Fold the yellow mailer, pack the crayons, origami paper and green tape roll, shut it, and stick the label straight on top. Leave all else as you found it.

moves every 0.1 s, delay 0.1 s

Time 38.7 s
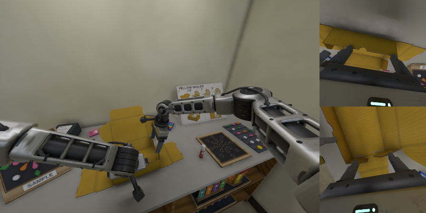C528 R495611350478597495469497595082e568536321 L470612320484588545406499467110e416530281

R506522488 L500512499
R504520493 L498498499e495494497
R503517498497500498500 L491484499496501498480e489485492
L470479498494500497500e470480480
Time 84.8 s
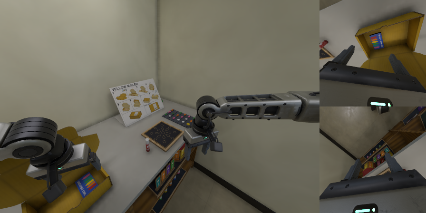C528 R537596322500600500405500468070e605530300 L430588300491596526406501465101e379522238

L452468469e484504435
L450470470500498501500
L449471472501495502500
L446472474502492503500
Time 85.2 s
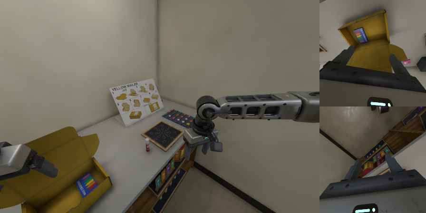C528 R537596322500600500405500468070e605530300 L409575287490596526407500463101e373527211

L444475477503489504500
L440480481504488505500
L437485486504487505500
L436495494504487505500
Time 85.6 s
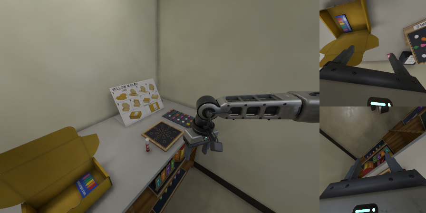C528 R537596322500600500405500468070e605530300 L385565278481594529414498449101e374535195

L436506502504487505500
L438517511505487505500
L442525518505487505500
L447532523504488505500
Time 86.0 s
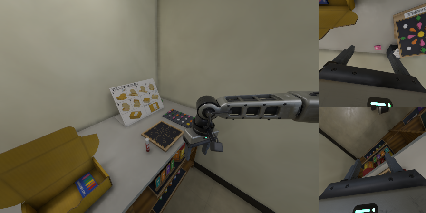C528 R537596322500600500405500468070e605530300 L359569280470590530425497434101e374537194

L451537526504488505500
L455541528505488505500e496491529
L457542529505487505500e496490535
L459542530505487505500e497494543
